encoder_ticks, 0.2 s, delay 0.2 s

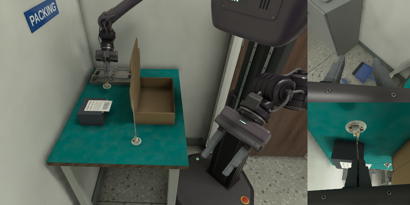R joints -20 69 -7 53 -54 42 -8, 322 -565 132, 45 51 -73, -83 55 -12, 1. L joints 16 59 -80 135 60 -59 29, 406 167 278, 77 0 -64, 0 -100 0, 50. Torso joints 931. Base. Camera 689 295 685, -48 -61 -64, -78 62 -1
1824,2832,1969,2656,1433,2528,1962,1,2228,2715,1133,3583,2728,1372,2375,50,931,0,0,2048

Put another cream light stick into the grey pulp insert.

1894,2912,1834,2701,1438,2486,1869,0,2227,2715,1133,3583,2728,1372,2375,50,931,0,0,2048
